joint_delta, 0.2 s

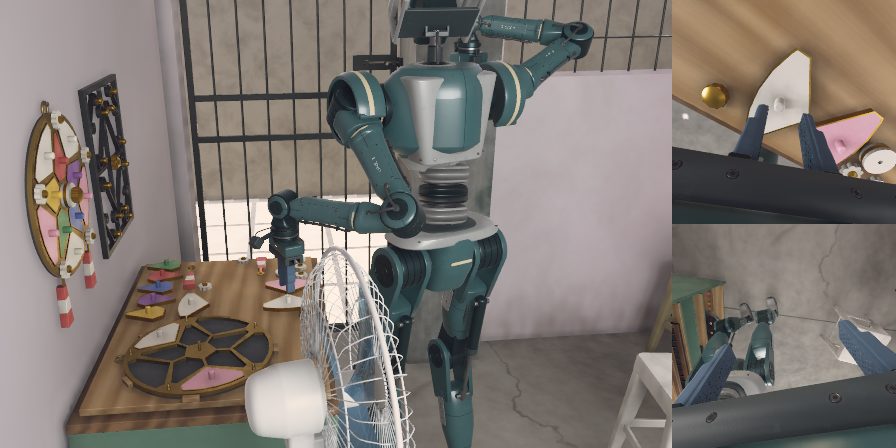R joints -2 113 33 128 -54 97 -132, 285 -304 455, 0 0 -100, 0 -100 0, 110. L joints -55 -3 48 135 -144 90 55, 43 408 72, -1 1 -100, 100 0 -1, 34. Torso joints 491. Base. Camera -1289 934 753, 84 -42 -34, -45 -89 -1

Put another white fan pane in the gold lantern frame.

L497494499489498486492500 B500500500
